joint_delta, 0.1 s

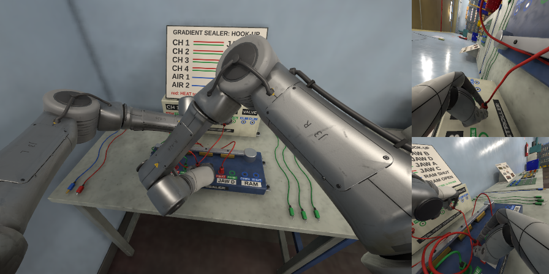R joints 110 3 -116 99 -114 92 38, 549 27 73, 74 18 -64, 23 -97 0, 2, tips 16 37 134, 18 61 135, 7 49 67, -11 47 60. L joints 83 32 -98 81 49 -5 -2, 781 -88 103, 62 -21 -75, 12 98 -17, 2, tips 16 -37 134, 17 -61 135, 7 -49 67, -11 -47 59. Torso joints 738. Base. Head 0 41. Camera 141 1 584, 75 0 -66, 0 -100 0

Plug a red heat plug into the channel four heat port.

R493496496493496497500498t502520493i503482492m500500500r500500500 L510491483482515516499498t503482494i503518493m500500499r500500500 B500500500
